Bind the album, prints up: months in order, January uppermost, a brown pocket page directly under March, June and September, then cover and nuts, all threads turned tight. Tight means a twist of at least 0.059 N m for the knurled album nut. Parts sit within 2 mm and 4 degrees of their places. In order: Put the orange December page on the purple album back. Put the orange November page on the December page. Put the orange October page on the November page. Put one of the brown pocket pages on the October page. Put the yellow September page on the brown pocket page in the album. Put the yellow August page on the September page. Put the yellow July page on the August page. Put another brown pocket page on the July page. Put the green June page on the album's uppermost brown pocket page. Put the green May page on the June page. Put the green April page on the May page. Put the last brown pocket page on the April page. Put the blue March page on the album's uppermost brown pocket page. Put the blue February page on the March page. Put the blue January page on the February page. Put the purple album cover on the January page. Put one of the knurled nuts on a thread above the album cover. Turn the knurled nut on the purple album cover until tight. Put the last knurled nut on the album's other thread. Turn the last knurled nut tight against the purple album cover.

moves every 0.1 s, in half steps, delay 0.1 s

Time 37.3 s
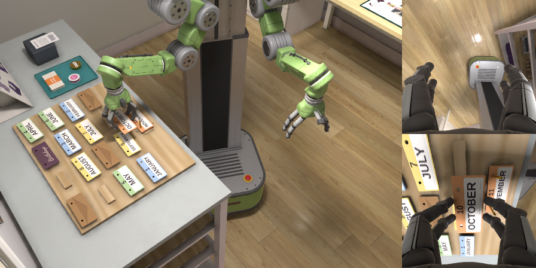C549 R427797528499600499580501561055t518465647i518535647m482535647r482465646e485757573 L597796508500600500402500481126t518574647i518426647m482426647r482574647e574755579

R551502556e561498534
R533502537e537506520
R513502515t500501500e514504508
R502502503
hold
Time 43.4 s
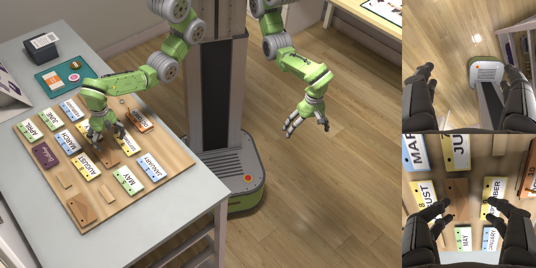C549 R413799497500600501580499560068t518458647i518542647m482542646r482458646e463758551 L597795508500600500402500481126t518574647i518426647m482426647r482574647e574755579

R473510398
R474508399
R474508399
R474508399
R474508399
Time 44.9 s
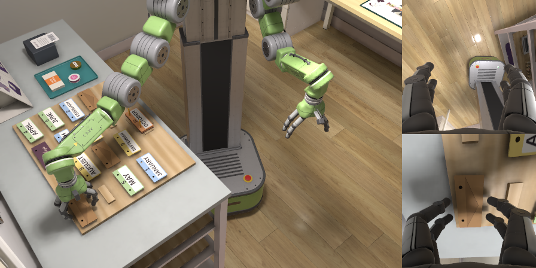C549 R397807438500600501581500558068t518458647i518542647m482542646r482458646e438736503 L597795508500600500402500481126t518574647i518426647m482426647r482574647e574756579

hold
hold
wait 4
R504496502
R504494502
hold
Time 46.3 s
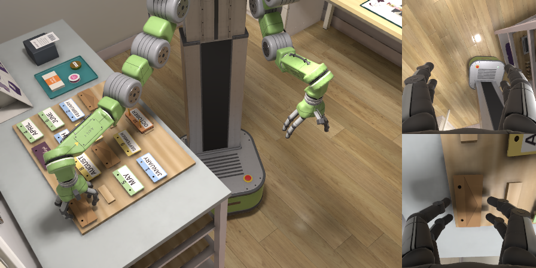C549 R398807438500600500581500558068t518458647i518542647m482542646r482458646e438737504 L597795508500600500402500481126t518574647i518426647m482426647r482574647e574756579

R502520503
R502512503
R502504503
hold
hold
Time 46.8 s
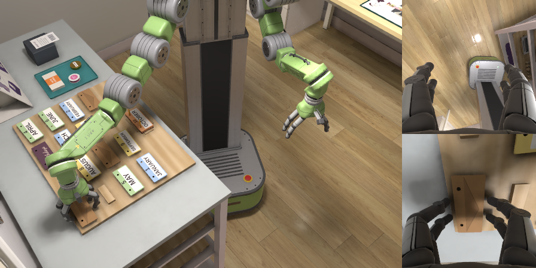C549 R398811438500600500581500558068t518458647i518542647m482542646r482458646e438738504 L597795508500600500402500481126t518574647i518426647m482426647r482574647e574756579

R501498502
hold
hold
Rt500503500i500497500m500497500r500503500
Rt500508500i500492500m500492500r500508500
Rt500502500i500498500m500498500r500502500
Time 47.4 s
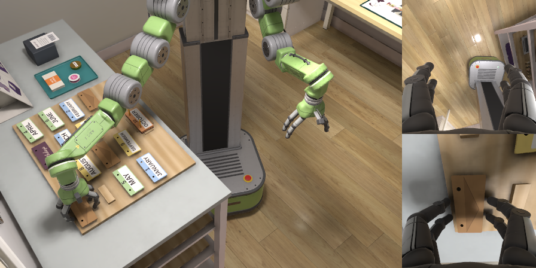C549 R398811438500600500581500558063t518461647i518540647m482539646r482461646e438738504 L597795508500600500402500481126t518574647i518426647m482426647r482574647e574756579

Rt500502500i500497500m500497500r500503500
Rt500504500i500496500m500497500r500503500
Ri500495500m500495500r500505500
Rt500505500i500495500m500495500r500505500
Rt500501500i500499500m500499500r500501500
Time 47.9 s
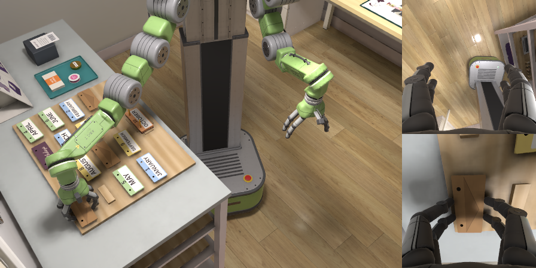C549 R398811438500600500581500558054t518465647i518536647m482535646r482465647e438738504 L597795508500600500402500481126t518574647i518426647m482426647r482574647e574756579

R502494503t500502500i500497500m500498500r500502500
R502480503
R502464503t500502499
R505440513
R511428531
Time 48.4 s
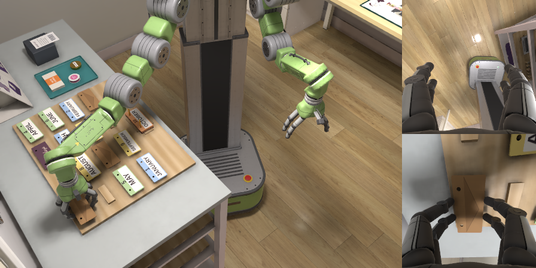C549 R398804439500600499581501558054t518466647i518535647m482535647r482465647e439739505 L597795508500600500402500481126t518574647i518426647m482426647r482574647e574756579

R517444562
R526472589502498499500
R531492602
R530496605
R531500607
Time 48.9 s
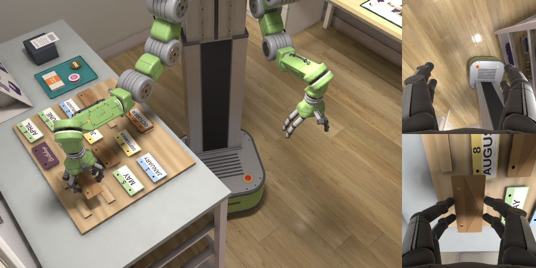C549 R404796461499600499581501559054t518465646i518535647m482535647r482465647e447750524 L597795508500600500402500481126t518574647i518426647m482426647r482574647e574756579

R530500605
R529500603
R530500605
R530500605503498498500
R530502605
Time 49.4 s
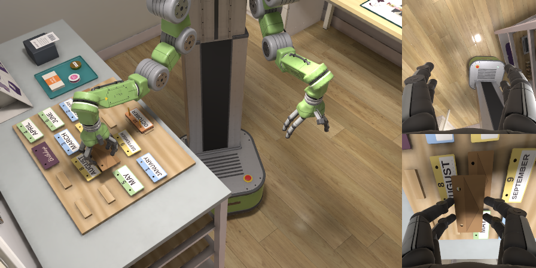C549 R413796489499600499581501559054t518465646i518535647m482535647r482465647e460756546 L597795508500600500402500481126t518574647i518426647m482426647r482574647e574756578

R529502603
R530500605
R530500605
R530502605502498499500
R536502602
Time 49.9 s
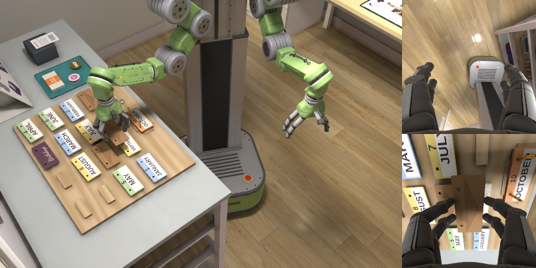C549 R420796514500600499580501560054t518465646i518535647m482535647r482465647e472757562 L597796508500600500402500481126t518574647i518426647m482426647r482574647e574756578

R542502598
R555504588
R564506576e580496551
R558504557e565504541
R544504540e545508530
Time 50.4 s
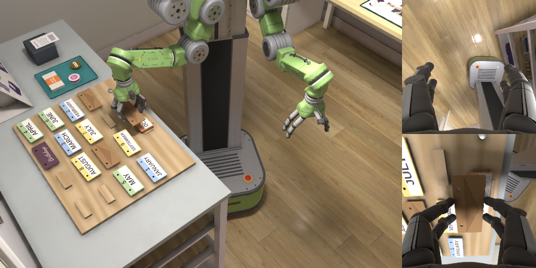C549 R435796538499600499580501560054t518465646i518535647m482535647r482465647e497756579 L597796509500600500402500481126t518574647i518426647m482426647r482574647e575756578

R524504521e523506517
Re505502504
hold
hold
hold
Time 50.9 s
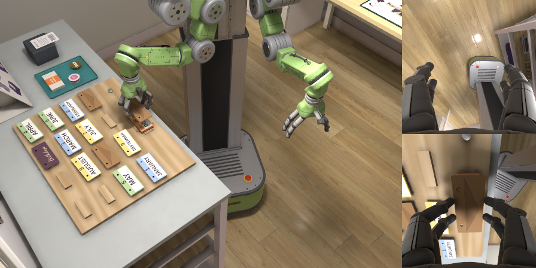C549 R438797540500600500580500560054t518465646i518535647m482535647r482465647e500756581 L597796508500600500402500481126t518574647i518426647m482426647r482574647e575756578

hold
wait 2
R498502501
hold
R498502501
hold
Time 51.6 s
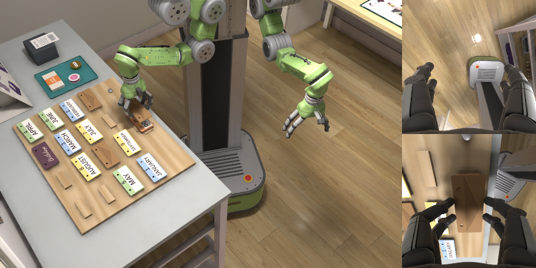C549 R438797540500600500580500560054t518465646i518535647m482535647r482465647e499757581 L597796508500600500402500481126t518574647i518426647m482426647r482574647e575756578

hold
R500502500500498500500
R498504501
R498510501
R500518500
R501520502
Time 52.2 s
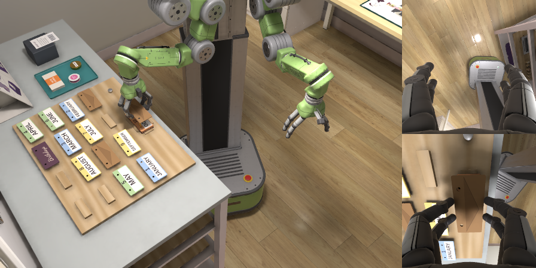C549 R438799540500600500579500561054t518465646i518535647m482535647r482465647e499757581 L597796509500600500402500481126t518574647i518426647m482426647r482574647e575756578

R499520503
R500526500
R498532501
R498534501
R500532500
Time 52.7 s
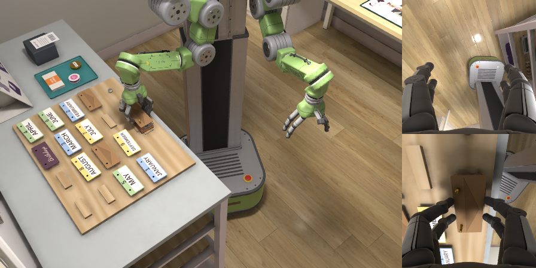C549 R438807540500600500579500561054t518466646i518535647m482535647r482465647e500762581 L597796509500600500402500481126t518574647i518426647m482426647r482574647e575756578

R500518500
R501506502
hold
hold
R498500501
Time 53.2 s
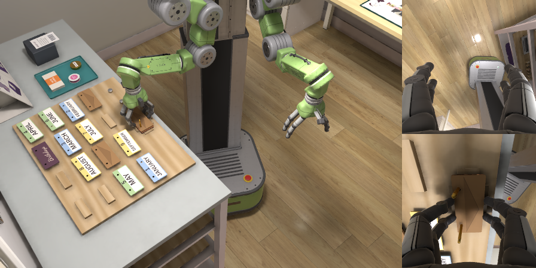C549 R438810540500600500579500561054t518466646i518535647m482535647r482465647e501763582 L597796508500600500402500481126t518574647i518426647m482426647r482574647e575756578

hold
hold
Rt500501500i500498499
Ri500499500m500499500r500501500
Rt500499500i500501500m500501500r500499500
Rt500499500i500502500m500502500r500498500
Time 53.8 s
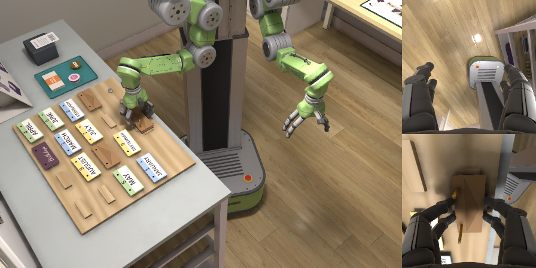C549 R438810540500600500579500561055t518465646i518536647m482536647r482465647e501763582 L597796508500600500402500481126t518574647i518426647m482426647r482574647e575756578

Rt500498500i500502500m500502500r500497500
Rt500497500i500503500m500503500r500497500
Rt500494500i500505500m500506500r500494500
Rm500505500
hold
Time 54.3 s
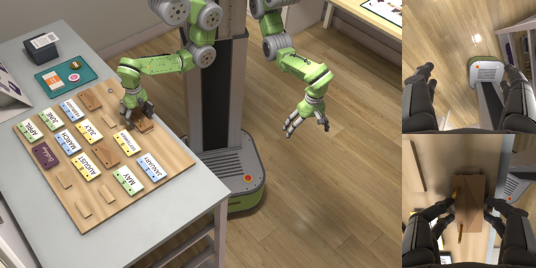C549 R438810540500600500579500561064t518460646i518540647m482540647r482460647e501763582 L597796508500600500402500481126t518574647i518426647m482426647r482574647e575756578

hold
Rt500499500
hold
R501496502
R501480502
R497462499
R489444493500502500500
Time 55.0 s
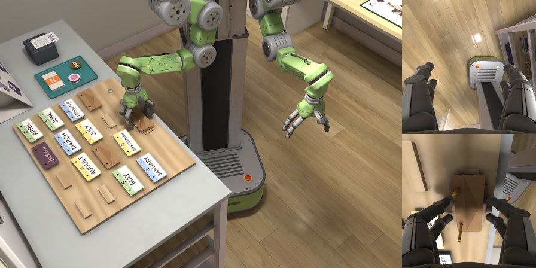C549 R438808540500600500579500561068t518458646i518542647m482542647r482458647e501762582 L597796508500600500402500481126t518574647i518426647m482426647r482574647e575756578

R476434482
R453454462500502500500
R439484445500504500500
R448506430500504500500
R470520420500504500500
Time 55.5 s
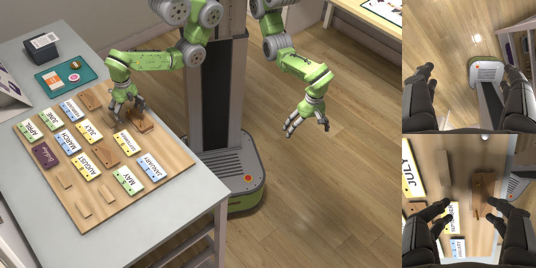C549 R427797531500600500581500559068t518458646i518542647m482542647r482458647e485759572 L597796509500600500402500481126t518574647i518426647m482426647r482574647e575756578

R499532418e457518474
R520536426498502501500e475514484
R523536448e488516491 Le499490503
R514532469
R506518487497502499500
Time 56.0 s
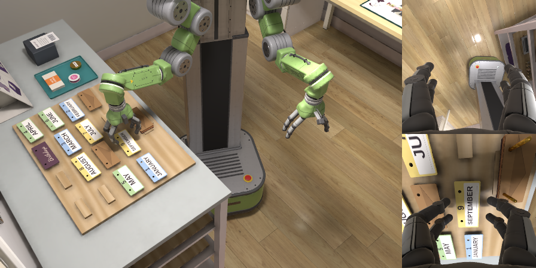C549 R428805512500600501582499557068t518458646i518542647m482542647r482458647e477763567 L597795508500600500402500481126t518574647i518426647m482426647r482574647e574755579

hold
hold
R501500502
hold
hold
hold
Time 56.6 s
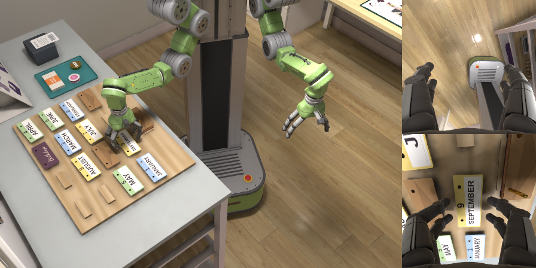C549 R429807511500600500583500556068t518458646i518542647m482542647r482458647e477764567 L597796508500600500402500481126t518574647i518426647m482426647r482574647e574755579

R499510503e503496505
R501522502
R501522502499500503500
R500514500
R498506501500500500500
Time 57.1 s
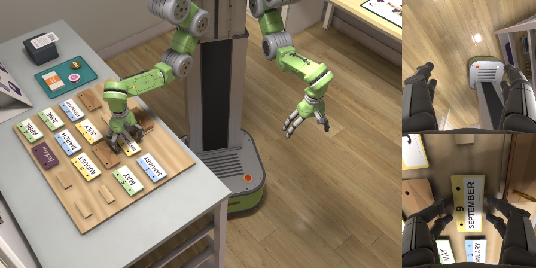C549 R429811511499600500583501556068t518458646i518542647m482542647r482458647e478765568 L597796508500600500402500481126t518574647i518426647m482426647r482574647e574755579

hold
R501500502
hold
Rt500503500i500497500m500497500r500503500
Rt500509500i500492500m500492500r500508500
Rt500501500i500498500m500498500r500502500
Rt500502500i500497500m500497500r500503500
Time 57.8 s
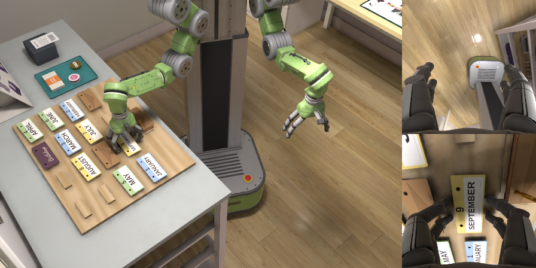C549 R429812511500600500583500556063t518461646i518539647m482540647r482460647e478765568 L597796508500600500402500481126t518574647i518426647m482426647r482574647e574755579

Rt500502500i500498500m500498500r500502500
Rt500505500i500495500m500495500r500505500
Rt500505500i500495500m500495500r500505500
Rt500500501i500499500m500495500r500505500
Rt500502499i500497499m500497499r500503499
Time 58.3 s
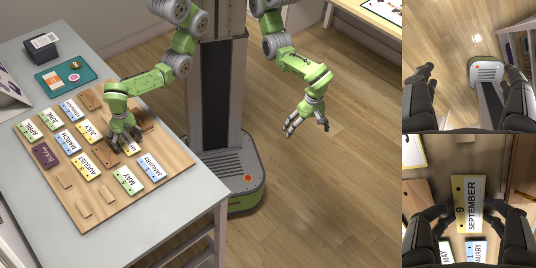C549 R429812511500600500583500556054t518465647i518535647m482535647r482465647e478765568 L597796508500600500402500481126t518574647i518426647m482426647r482574647e574755579

Rt500502499
R499496503m500498499r500502499
R499482503t500502500m500498500
R498466501
R495440499500498500500r500503500
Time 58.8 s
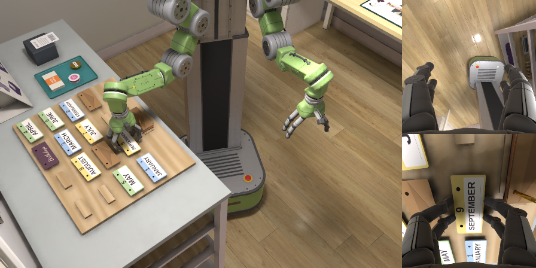C549 R429809511500600500583500556054t518465646i518535646m482535646r482465646e478763567 L597796508500600500402500481126t518574647i518426647m482426647r482574647e574755579

R490424503
R479444528500498500500
R474476559500496500500
R491494584
R515498595500496500500
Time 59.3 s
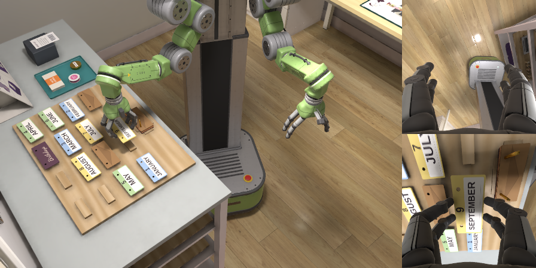C549 R424796519500600500581501558054t518465647i518535646m482535647r482465647e481756570 L597796508500600500402500481126t518574647i518426647m482426647r482574647e574755579

R543502591
R559504579502496499500
R555504556e560508537 Le500498500
R544504537
R523502517
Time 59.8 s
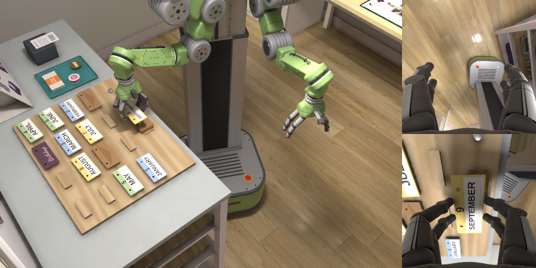C549 R435797538500600499580501561054t518465647i518535646m482535647r482465647e497755579 L597796509500600500402500481126t518574647i518426647m482426647r482574647e574754579

R506502506
hold
hold
hold
hold
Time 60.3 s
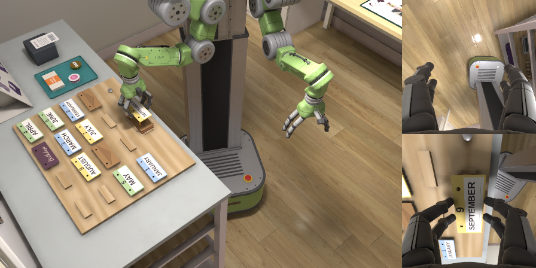C549 R438797540500600500580500561054t518465647i518535646m482535647r482465647e499757581 L597795508500600500402500481126t518574647i518426647m482426647r482574647e574754579

R500502500
R500504500
R500510500
R498516501
R498520501
R500522500
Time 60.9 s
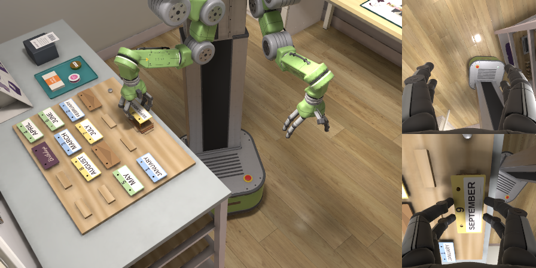C549 R438800540500600500580500561054t518465647i518535646m482535647r482465647e499758581 L597795508500600500402500481126t518574647i518426647m482426647r482574647e574754579

R501526502
R500532500
R498534501
R498530501
R501518502
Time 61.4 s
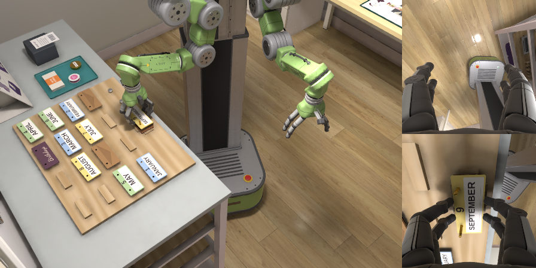C549 R438809540500600500580500561054t518465647i518535646m482535647r482465647e500763581 L597795508500600500402500481126t518574647i518426647m482426647r482574647e574754579

R501508502
hold
hold
hold
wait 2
Rt500501500i500499500m500499500r500501500
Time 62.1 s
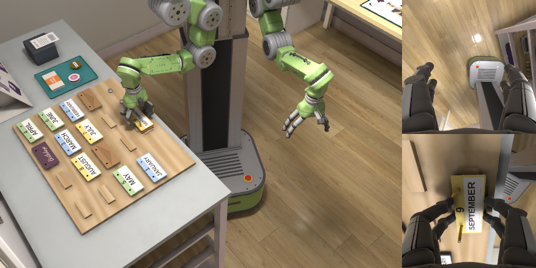C549 R438810540500600500580500561054t518465647i518535646m482535647r482465647e501763582 L597796508500600500402500481126t518574647i518426647m482426647r482574647e574754579

Rt500499500i500499500m500499500r500501500
Ri500501500m500501500r500499500
Rt500498500i500502500m500502500r500498500
Rt500498500i500503500m500503500r500497500
Rt500497500i500503500m500504500r500497500
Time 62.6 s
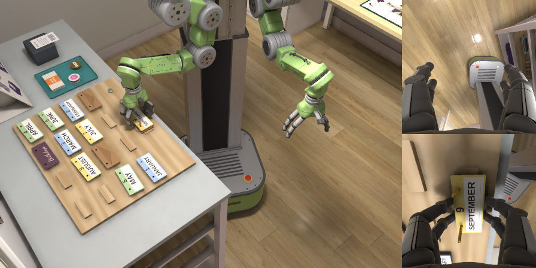C549 R438810540500600500580500561057t518463647i518537646m482537647r482464647e501763582 L597796509500600500402500481126t518574647i518426647m482426647r482574647e574754579

Rt500495500i500505500m500505500r500495500
hold
Rt500497500
Rr500498500
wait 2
R500486500
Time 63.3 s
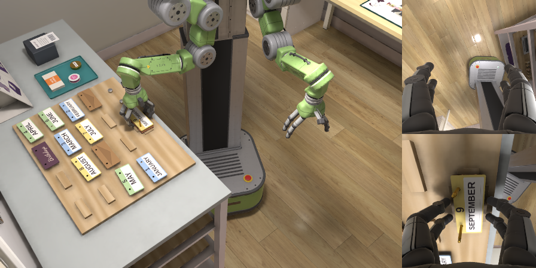C549 R438810540500600500580500561068t518458647i518542646m482542647r482458647e500763582 L597796508500600500402500481126t518574647i518426647m482426647r482574647e574754579

R500462500e495494499
R491444492e478490490
R473436469
R455450445500498500500
R441478425
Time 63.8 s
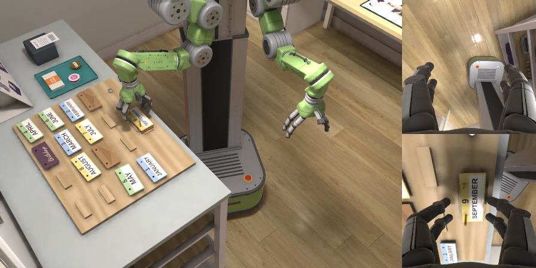C549 R434798536500600500579500561068t518458647i518542646m482542647r482458647e491760577 L597796509500600500402500481126t518574647i518426647m482426647r482574647e574754579

R432496414500498500500
R431506413
R432512414498498501500
R432516414
R432516414
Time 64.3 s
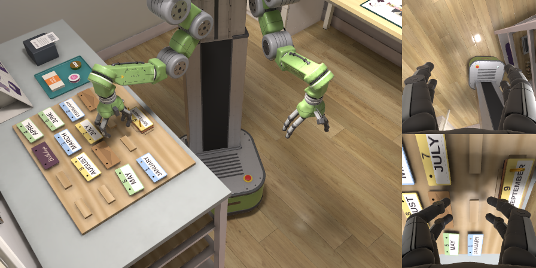C549 R418798515501600501578499562068t518458647i518542646m482542647r482458647e472761562 L597795508500600500402500481126t518574647i518426647m482426647r482574647e574754579

R432518414498498501500
R432518414
R433518416498498504500
R443520429
R459524450
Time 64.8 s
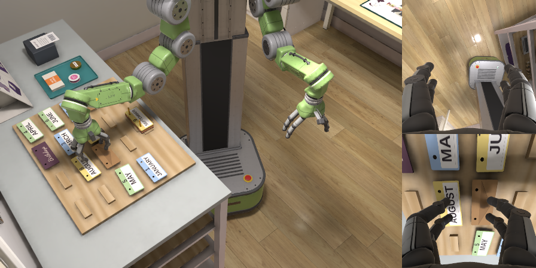C549 R400803491501600501577498563068t518458647i518542646m482542647r482458647e452761542 L597795508500600500402500481126t518574647i518426647m482426647r482574647e574754579

R477520472497500502500
R491508492
hold
hold
R501500502
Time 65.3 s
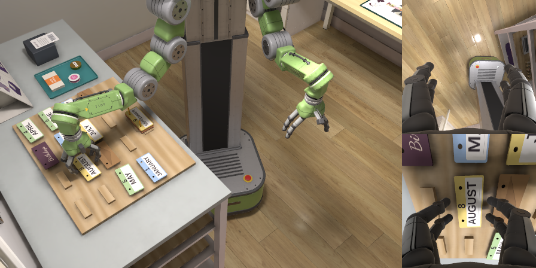C549 R393807483500600500577500564068t518458647i518542646m482542647r482458647e446761536 L597795508500600500402500481126t518574647i518426647m482426647r482574647e574754579

hold
hold
hold
hold
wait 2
R504496502
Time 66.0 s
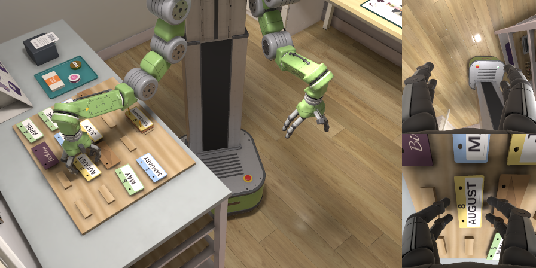C549 R393807483500600500577500564068t518458647i518542646m482542647r482458647e447762536 L597795508500600500402500481126t518574647i518426647m482426647r482574647e574754579

hold
hold
hold
R504510502e505494504
R504520502e505500504 Le500494500
R504520502
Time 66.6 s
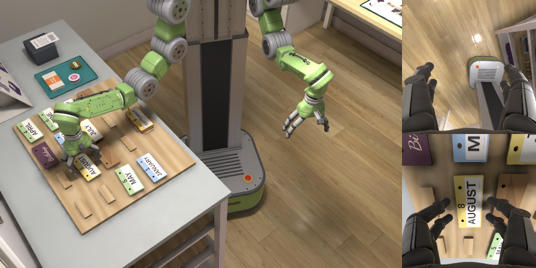C549 R394808483500600500577500564068t518458647i518542646m482542647r482458647e447761537 L597795508500600500402500481126t518574647i518426647m482426647r482574647e574754579

R501514502
R501506502500498500500
hold
hold
Rt500503500i500497500m500497500r500503500
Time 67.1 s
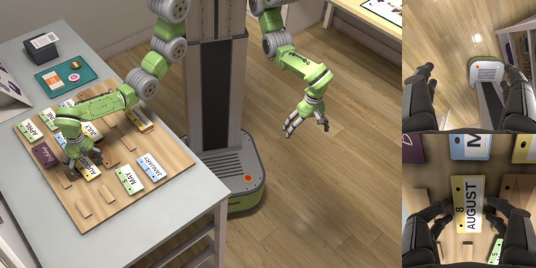C549 R394811483500600500577500564068t518458647i518542646m482542647r482458647e448762537 L597795508500600500402500481126t518574647i518426647m482426647r482574647e574753579

Rt500508500i500492500m500492500r500508500
Rt500501500i500498500m500498500r500502500
Rt500502500i500497500m500497500r500503500
Rt500502500i500498500m500498500r500502500
Rt500505500i500495500m500495500r500505500
Rt500505500i500495500m500495500r500505500
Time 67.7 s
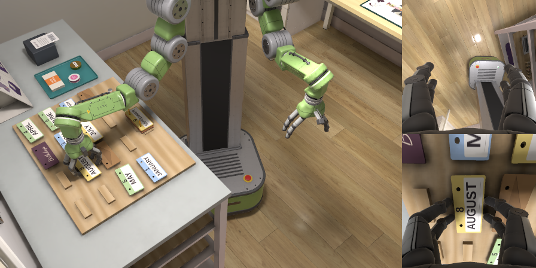C549 R394811483500600500577500564058t518463647i518537647m482537647r482463647e448762537 L597795508500600500402500481126t518574647i518426647m482426647r482574647e574753579

Rt500501500i500495500m500495500r500505500
Rt500502500i500497500m500497500r500503500
hold
R501496502m500498499r500503499
R501484502
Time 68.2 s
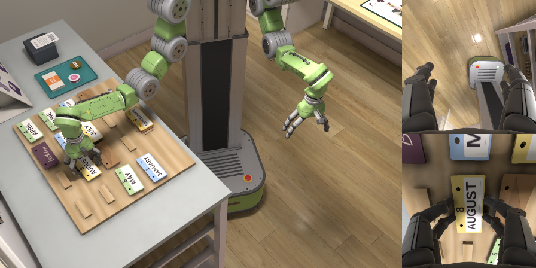C549 R394811483500600500577500564054t518465647i518535647m482535647r482465647e448762537 L597795508500600500402500481126t518574647i518426647m482426647r482574647e574753579

R502466503
R507444508
R513430518500502500500
R534444543
R552470567e550488554 Le500502500
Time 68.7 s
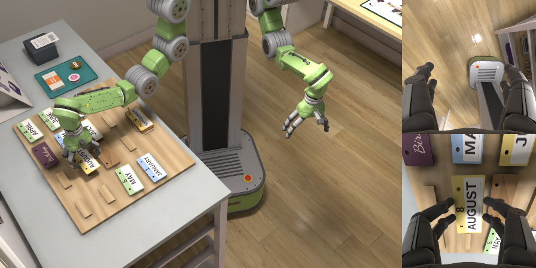C549 R396799486500600500577500563054t518465647i518535647m482535646r482465646e450758540 L596795508500600500402500481126t518574647i518426647m482426647r482574647e574753579

R559488579
R561496582502502499500
R564502583
R563500581502502499500
R560502581
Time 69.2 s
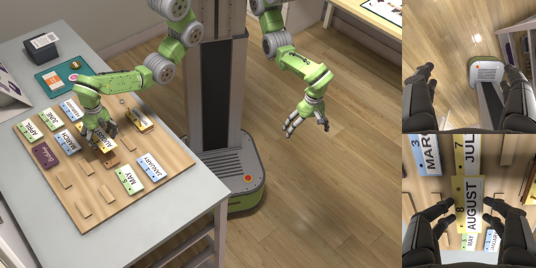C549 R411796505499600500578501563054t518465647i518535647m482535646r482465646e464758555 L597796508500600500402500481126t518574647i518426647m482426647r482574647e574753579

R561502582501502497500
R562502584
R563502581502502499500
R562502580
R558502577502502499500
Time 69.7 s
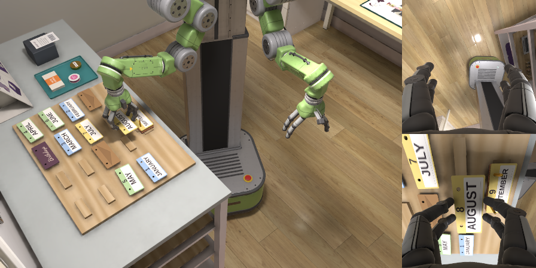C549 R427797526499600499579501561054t518465647i518535647m482535646r482465646e485758572 L597796508500600500402500481126t518574647i518426647m482426647r482574647e574753579

R547502561
R532502544
R516502523
hold
hold
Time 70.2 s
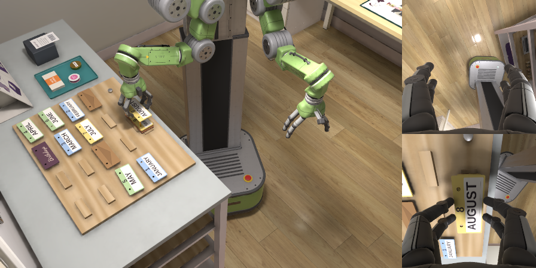C549 R438797540499600500579501561054t518465647i518535647m482535646r482465646e500756581 L597796509500600500402500481126t518574647i518426647m482426647r482574647e574753579

hold
R501500502
hold
hold
hold
